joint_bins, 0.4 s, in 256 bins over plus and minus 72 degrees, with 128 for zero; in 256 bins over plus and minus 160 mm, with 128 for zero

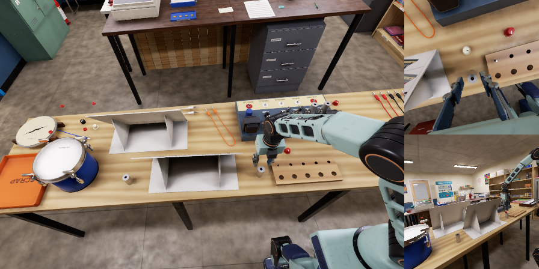R joints -62 31 -31 112 22 42 18, 398 265 107, 2 0 -100, -1 -100 0, 48. Torso joints 392. Base. Camera -17 503 945, 57 2 -82, -5 -100 -6

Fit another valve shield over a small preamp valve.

126 128 129 129 128 127 130 89 128 128 128 128
